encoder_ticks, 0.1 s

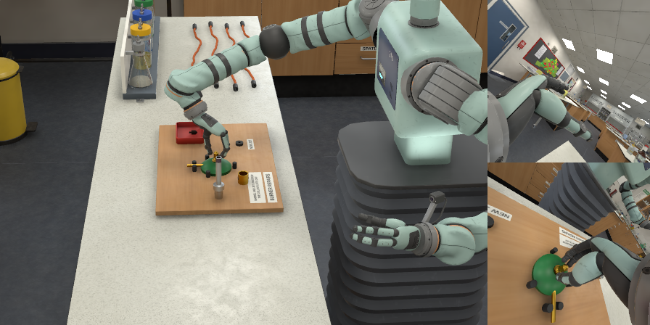R joints 61 36 -62 55 143 -116 -81, 471 -188 67, 0 1 -100, -83 56 0, 21, tips 13 23 105, 20 56 105, 5 56 105. L joints -54 28 30 129 37 25 77, 234 485 292, 92 -36 11, -32 -90 -30, 81, tips 13 10 103, 18 -89 104, 3 -89 105. Torso joints 325. Base. Camera 555 1698 1145, -7 -86 -51, -100 8 1
2746,2459,1338,2679,3680,732,1125,21,13,23,105,20,56,105,5,56,105,1429,2371,2386,3519,2473,2337,2927,81,13,10,103,18,-89,104,3,-89,105,325,0,0,2048

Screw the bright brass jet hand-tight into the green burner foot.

2792,2388,1298,2612,3699,549,1002,21,13,23,105,20,56,105,5,56,105,1428,2371,2386,3519,2472,2338,2927,81,13,10,103,18,-89,104,3,-89,105,325,0,0,2048
